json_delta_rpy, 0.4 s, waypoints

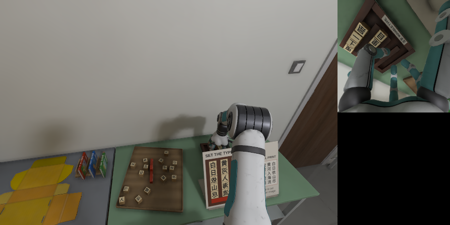R 624 -264 102, 1 -1 -100, 22 98 0, 39, tips 0 -27 146, 112 -36 130, 16 22 146, -16 22 147, -109 -35 133. Base. Camera 29 167 876, 80 -16 -58, -20 -98 0

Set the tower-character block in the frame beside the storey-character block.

{"arm": {"position": {"x": -23.3, "y": 152.5, "z": 1.1}, "rotation": {"roll": 0.5, "pitch": 0.1, "yaw": -9.3}, "thumb": {"thumb_x": 0.0, "thumb_y": 0.4, "thumb_z": 0.0}, "index": {"index_x": 0.8, "index_y": -0.1, "index_z": -0.1}, "middle": {"middle_x": 0.0, "middle_y": 0.5, "middle_z": 0.0}, "ring": {"ring_x": -0.1, "ring_y": -0.1, "ring_z": 0.1}, "little": {"little_x": -3.4, "little_y": -0.9, "little_z": -3.4}}, "base": {"forward": 0.1, "left": 0.0, "turn_left": 0.0}}
